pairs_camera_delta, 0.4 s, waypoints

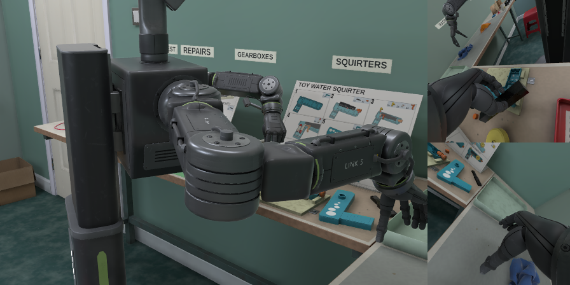R 332 158 806, 0 96 29, 80 -17 58, 81, tips 13 -10 103, 18 89 104, 3 90 105, -11 90 102, -24 88 86. L 167 26 1367, -8 95 30, -11 -31 94, 17, tips 12 -25 104, 20 -53 105, 6 -56 105, -8 -36 47, -18 -35 43. Base. Camera 1323, -1 -96 -29

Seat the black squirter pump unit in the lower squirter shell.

R: position x=+0 y=+0 z=+0 rotation rx=+0.0 ry=+0.0 rz=+0.1 | L: position x=+32 y=+22 z=-39 rotation rx=-0.9 ry=+26.4 rz=+9.6 grip=-15 thumb thumb_x=+2 thumb_y=-18 thumb_z=-5 index index_x=-1 index_y=+7 index_z=-2 middle middle_x=-1 middle_y=+14 middle_z=-7 ring ring_x=+0 ring_y=+0 ring_z=+0 little little_x=+0 little_y=+0 little_z=+0 | base forward=+0 left=+0 turn_left=+0.0
